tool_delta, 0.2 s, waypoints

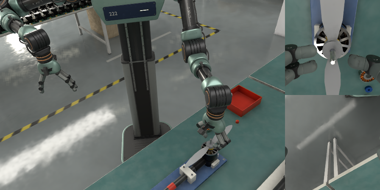R -431 574 783, 0 100 0, 100 0 4, 126, tips 0 -75 146, 12 74 147, -12 74 147. L 201 731 567, 0 100 1, -60 0 80, 39, tips 0 28 129, 12 -27 131, -12 -27 131. Base. Camera 868, -6 64 77, 100 10 0

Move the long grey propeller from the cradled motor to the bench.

R500500500500500500500 L500500503500500498501t500500500i500499500m500500500 B500500500
